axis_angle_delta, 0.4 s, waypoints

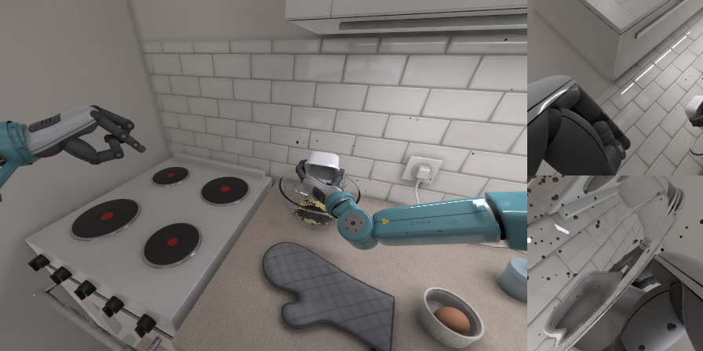R 673 -169 176, 91 -38 15, 38 92 0, 89, tips 15 -6 124, 21 101 125, 4 96 125. L 517 240 311, 51 -58 -63, -33 54 -77, 0, tips 21 -44 80, 17 -48 125, 6 -43 75. Base. Head 0 31. Camera 162 0 466, 85 0 -52, 0 -100 0

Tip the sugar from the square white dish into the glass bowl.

right position: 0.0 0.0 0.1; rotation: 0.01 1.00 -0.09 0.8; gripper: 7.3; thumb: 0.2 3.6 0.1; index: -0.1 -2.4 0.3; middle: 0.0 -1.9 -0.2
left position: 0.0 0.0 0.0; rotation: -0.23 0.59 -0.77 0.6; thumb: 0.0 0.0 0.1; index: 0.0 0.0 0.0; middle: 0.0 0.0 0.1
base: 0.0 0.0 0.0
head: 0.3 0.1
